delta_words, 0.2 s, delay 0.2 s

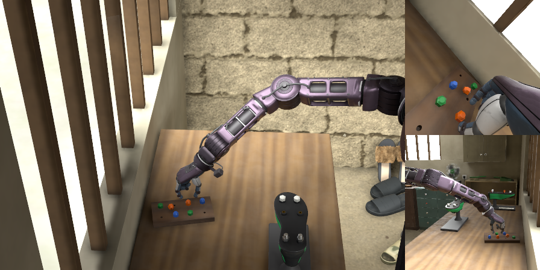R -80 1395 1597, 0 100 0, -99 0 -11, 20, tips 12 16 104, 12 62 105, 6 36 62, -9 34 55, -18 33 50. Base. Camera 1451, -1 59 81, 100 3 0

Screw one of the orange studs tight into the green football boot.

R left 1 down 25 ccw 1 close 8t500506500i500495500m500500500r500500500l500500500 B500500500
